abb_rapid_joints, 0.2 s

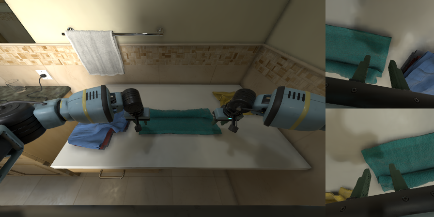R joints 114 54 -104 103 -106 66 53, 540 -297 857, 23 1 -97, 0 100 0, 40. L joints 105 30 -93 98 67 -79 -109, 544 117 855, 24 0 -97, 0 100 0, 40. Torso joints 421. Base. Head 0 46. Camera 187 0 1330, 70 0 -72, 0 -100 0
T_ROB_R: MoveAbsJ [113.6,54.3,-104.2,103.3,-105.6,66.5,53.2], vmax, fine, tool0;
T_ROB_R: g_MoveTo 40.1;
T_ROB_L: MoveAbsJ [104.8,29.7,-92.7,98.0,66.8,-78.9,-108.8], vmax, fine, tool0;
T_ROB_L: g_MoveTo 39.8;
Set_torso [420.6];
Set_base [0.0,0.0,0.0];
Set_head [0.1,45.7];

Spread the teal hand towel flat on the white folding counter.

T_ROB_R: MoveAbsJ [113.3,53.8,-104.1,103.1,-103.0,68.4,52.4], vmax, fine, tool0;
T_ROB_L: MoveAbsJ [104.2,29.5,-92.4,97.7,69.5,-80.2,-109.2], vmax, fine, tool0;
Set_base [0.1,-0.1,0.0];
